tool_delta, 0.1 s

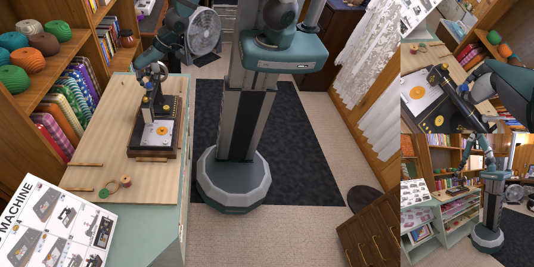R -177 489 666, -2 100 -1, -97 -3 -24, 6, tips 13 33 124, 17 62 125, 7 45 63. Base. Camera 1606, 2 75 66, 100 -2 0

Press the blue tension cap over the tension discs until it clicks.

R500499505500500501494t508529488i503470486m500500500 B500500500
